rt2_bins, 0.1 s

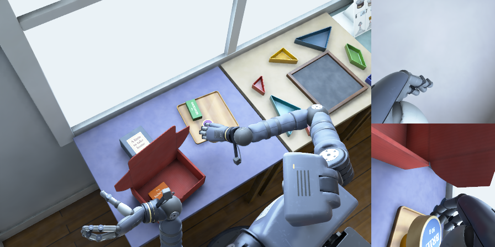R 521 -171 133, 38 -42 -82, 70 72 -5, 66, tips 15 5 125, 21 87 125, 4 86 125, -13 80 121, -27 82 109. L 438 430 546, 86 48 17, 51 -83 -22, 96, tips 15 12 123, 21 -106 124, 4 -106 125, -13 -107 122, -28 -104 102. Base. Camera 63 472 1603, 34 -35 -87, -68 -74 3

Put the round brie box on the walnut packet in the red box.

0 124 146 131 128 127 138 117 128 128 128 128 128 128 128 128 128 128 128 128 128 128 128 128 128 128 128 128 128 0 128 128 128 128 128 128 128 128 128 128 128 128 128 128 128 128 128 128
